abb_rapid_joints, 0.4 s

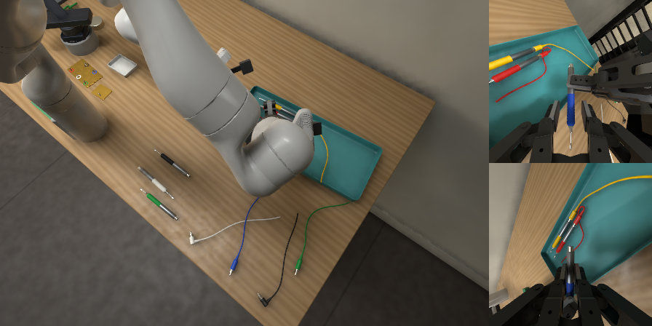R joints -35 49 -1 87 -40 66 -123, 549 -447 98, 15 61 -78, 3 -79 -62, 11. L joints 85 73 47 54 -27 19 -78, 500 -424 94, 63 -46 -62, 3 -79 62, 34. Camera 456 -775 654, 3 40 -92, 99 -12 -2
T_ROB_R: MoveAbsJ [-35.3,49.0,-0.7,86.7,-39.6,66.2,-123.2], vmax, fine, tool0;
T_ROB_R: g_MoveTo 10.7;
T_ROB_L: MoveAbsJ [85.0,73.1,47.3,54.4,-26.8,19.1,-78.4], vmax, fine, tool0;
T_ROB_L: g_MoveTo 33.9;

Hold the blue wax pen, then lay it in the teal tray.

T_ROB_R: g_MoveTo 0.0;
T_ROB_L: MoveAbsJ [84.9,73.0,47.2,54.5,-26.7,19.0,-78.3], vmax, fine, tool0;
T_ROB_L: g_MoveTo 0.0;
